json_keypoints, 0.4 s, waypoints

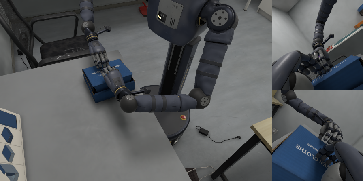R 381 -164 876, 17 46 -87, 31 82 49, 73, tips 15 2 125, 21 90 126, 4 90 125, -13 85 121, -28 87 109. L 427 -48 907, -24 -66 -71, 23 67 -70, 58, tips 15 -10 125, 21 -84 125, 4 -84 125, -12 -85 122, -28 -87 109. Base. Camera 861 470 1633, -49 -41 -77, -69 72 6
{"right": {"points": [360.5, -218.9, 980.3, 366.6, -201.9, 852.9, 395.2, -126.1, 898.2], "thumb": [14.8, 1.7, 124.5], "index": [20.9, 89.6, 125.5], "middle": [4.2, 89.6, 125.0], "ring": [-12.6, 85.2, 121.3], "little": [-27.7, 87.2, 109.3]}, "left": {"points": [455.2, 31.7, 992.7, 435.8, -21.4, 879.8, 417.5, -74.1, 935.0], "thumb": [15.0, -10.4, 124.5], "index": [21.4, -83.6, 125.4], "middle": [4.2, -84.2, 125.2], "ring": [-12.5, -85.1, 122.0], "little": [-27.8, -87.1, 108.8]}, "base": [0.0, 0.0, 0.000]}

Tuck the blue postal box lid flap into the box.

{"right": {"points": [359.4, -219.6, 978.2, 366.6, -199.6, 851.9, 394.2, -127.1, 896.7], "thumb": [15.2, 4.5, 124.7], "index": [20.9, 89.3, 125.5], "middle": [4.2, 88.8, 124.9], "ring": [-12.7, 85.3, 121.3], "little": [-27.7, 87.7, 109.2]}, "left": {"points": [456.8, 37.5, 994.3, 436.5, -18.2, 884.0, 419.8, -66.2, 934.5], "thumb": [15.9, -14.5, 124.6], "index": [21.4, -82.0, 125.4], "middle": [4.2, -82.8, 125.2], "ring": [-12.5, -78.7, 122.0], "little": [-27.8, -80.8, 108.9]}, "base": [0.1, 0.0, 0.001]}
